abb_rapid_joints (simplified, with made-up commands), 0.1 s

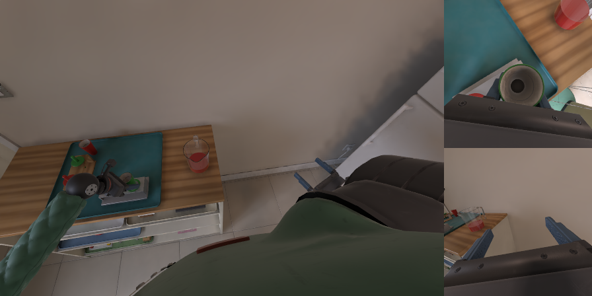R joints -44 -6 44 128 109 -47 92, 308 -495 175, 99 15 -7, 16 -99 6, 110. L joints 8 47 -34 120 51 -63 164, 589 194 88, 28 -46 -84, -86 -51 -1, 47. Torso joints 916. Base. Camera 120 -27 825, 53 -24 -81, -41 -91 0
T_ROB_R: MoveAbsJ [-43.6,-6.3,44.4,128.3,108.9,-46.8,91.6], v10, fine, tool0;
T_ROB_R: g_MoveTo 110.0;
T_ROB_L: MoveAbsJ [8.2,46.8,-34.5,120.0,51.0,-63.1,163.5], v10, fine, tool0;
T_ROB_L: g_MoveTo 47.3;
Set_torso [915.5];
Set_base [0.0,0.0,0.0];

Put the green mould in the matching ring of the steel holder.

T_ROB_L: MoveAbsJ [8.7,46.7,-34.4,119.9,51.3,-63.5,163.4], v30, fine, tool0;
T_ROB_L: g_MoveTo 44.8;
Set_base [0.2,0.2,0.0];
